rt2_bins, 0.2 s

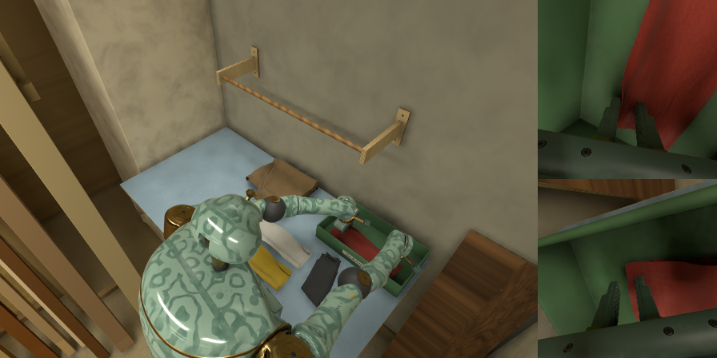R 710 -153 31, 37 3 -93, -92 -10 -37, 22. L 685 78 31, 37 6 -93, -92 -10 -38, 22. Base. Camera -81 -388 1158, 42 57 -70, 79 -62 -2

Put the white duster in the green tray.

0 135 129 129 129 119 128 204 135 129 129 129 120 128 205 128 128 128
